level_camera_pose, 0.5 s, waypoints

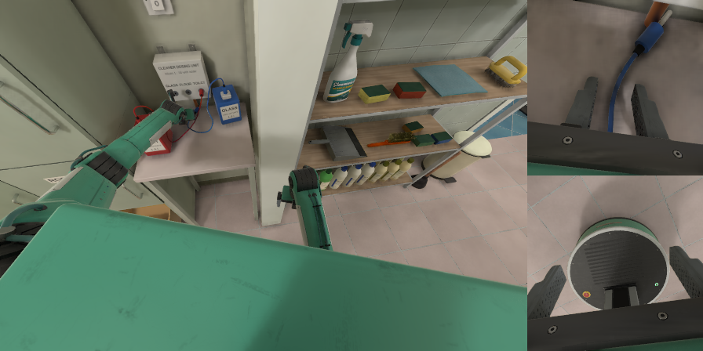R 122 696 280, 0 100 0, 98 0 -18, 110. L -391 670 757, -9 75 65, 99 0 13, 36. Base. Camera 1575, 0 85 52, 100 0 0
R530674320500600500598500482110 L402667439491575565599500513036 B500500500

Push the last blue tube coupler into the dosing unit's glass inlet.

L402670439491575565599500513036
